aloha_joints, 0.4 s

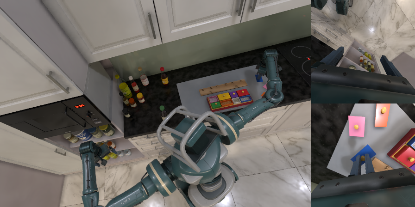R joints 70 103 -63 57 89 -98 -65, 202 -761 95, 0 -1 -100, -34 94 -1, 13. L joints 6 111 13 109 117 -100 22, 336 421 204, 0 0 -100, 0 100 0, 110. Torso joints 271. Base. Camera -152 150 1118, 55 -16 -82, -55 -81 -21
[0.099, 1.942, 0.232, 1.895, 2.035, -1.750, 0.392, 1.00, 1.215, 1.790, -1.095, 0.989, 1.558, -1.714, -1.131, 0.11, 0.271, 0.000, 0.000, 0.000]

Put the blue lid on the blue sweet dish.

[0.101, 1.937, 0.228, 1.898, 2.031, -1.749, 0.393, 1.00, 1.337, 2.003, -1.216, 1.422, 1.649, -1.723, -0.362, 0.00, 0.273, 0.000, 0.000, 0.000]
